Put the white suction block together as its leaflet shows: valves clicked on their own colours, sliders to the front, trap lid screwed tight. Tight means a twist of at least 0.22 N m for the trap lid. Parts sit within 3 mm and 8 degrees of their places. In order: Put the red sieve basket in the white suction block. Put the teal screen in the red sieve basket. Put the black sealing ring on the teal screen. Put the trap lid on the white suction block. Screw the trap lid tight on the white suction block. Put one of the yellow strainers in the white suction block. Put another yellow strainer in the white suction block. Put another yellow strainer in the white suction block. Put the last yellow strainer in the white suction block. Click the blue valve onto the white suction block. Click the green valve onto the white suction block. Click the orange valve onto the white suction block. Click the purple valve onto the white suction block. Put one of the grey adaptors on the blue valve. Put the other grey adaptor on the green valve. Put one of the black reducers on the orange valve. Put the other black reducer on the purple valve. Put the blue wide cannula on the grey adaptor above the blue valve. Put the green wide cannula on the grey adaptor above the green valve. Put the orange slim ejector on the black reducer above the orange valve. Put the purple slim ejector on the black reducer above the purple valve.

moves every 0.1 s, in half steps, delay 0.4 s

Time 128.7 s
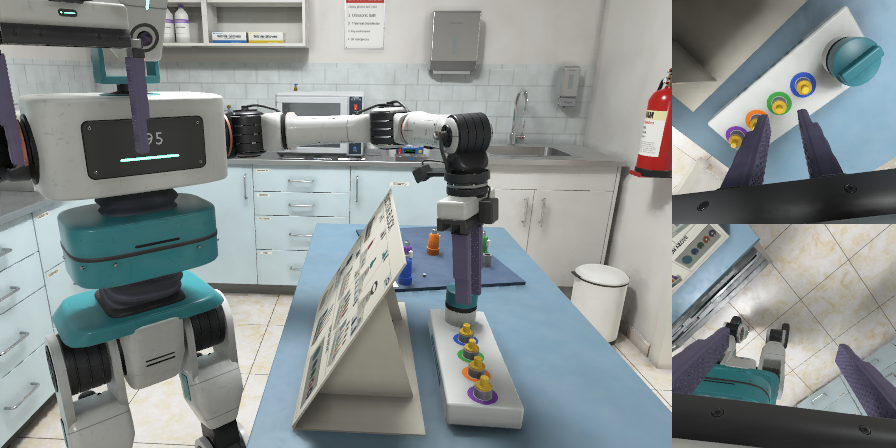C517 R423521399500600500422500438128e360487374 L556584440508600494562500578034e529522518

L494492612503524503500
L493492610503522503500
L492492609504522504500
L489492609506524503500
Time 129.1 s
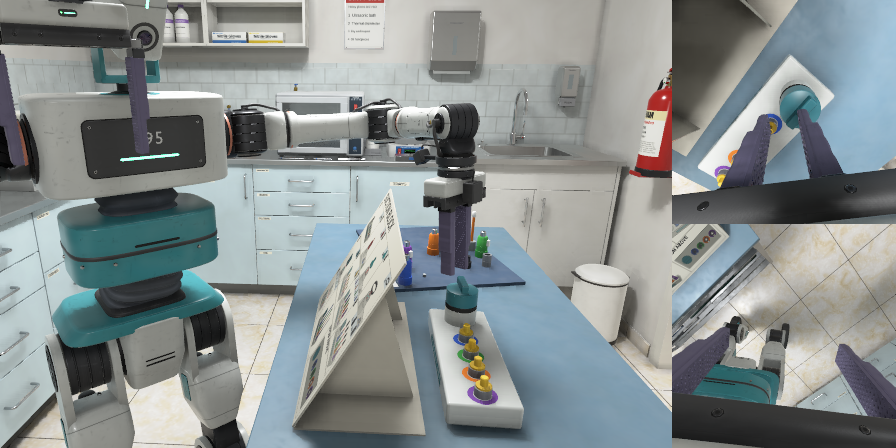C517 R423521399500600500422500438128e360487374 L555582464505600495575500566034e525523540

L483492608504524502500
L476492607504522502500
L469496602506522503500e442518564
L464504593506520503500e443524556
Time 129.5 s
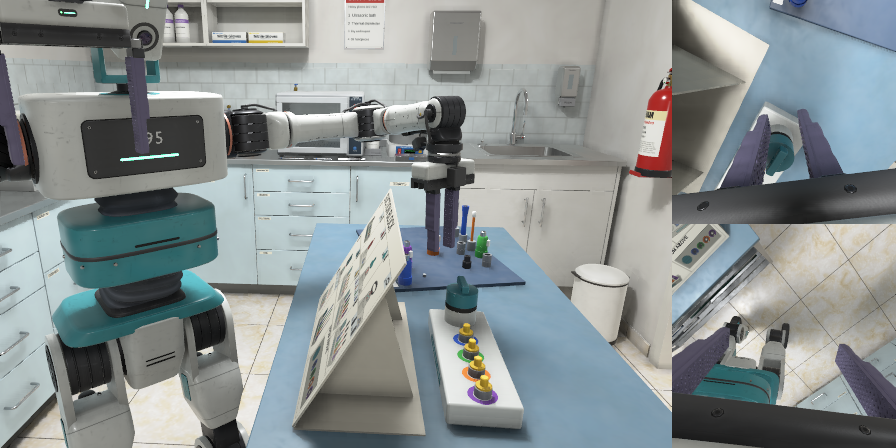C517 R423521399500600500422500438128e360487374 L553580488502600496586500552034e516525559

L469520572504516502500
L477532551501512501500
L485544531
L494548514501502501500
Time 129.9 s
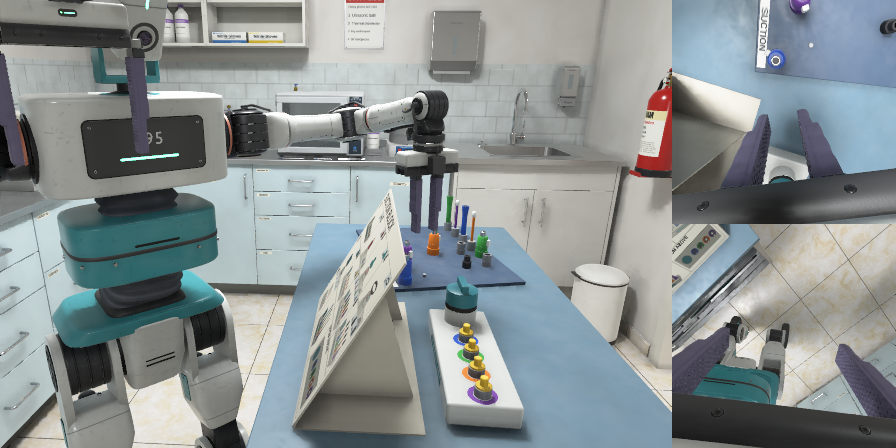C517 R422521399500600500422500438128e360488374 L547579511501600499593500536034e503529574

L498546504
L500540500
L500524500
hold
